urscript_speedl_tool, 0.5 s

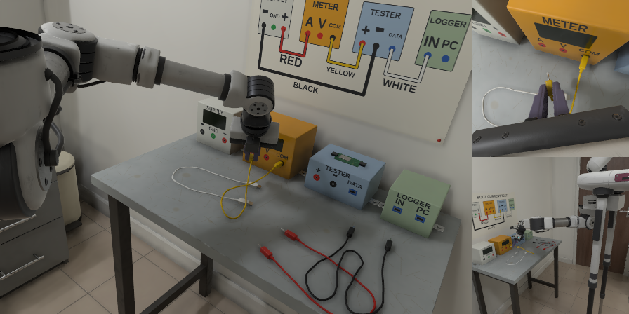R 78 418 831, 5 87 50, 99 1 -12, 11. Base. Camera 500, 4 46 89, 100 -9 0

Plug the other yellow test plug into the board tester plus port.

speedl(in_tool([-0.086, 0.230, -0.002, -0.41, 0.00, 0.71]), a=5)
rq_move(255)
set_base([0.000, 0.000, 0.000])
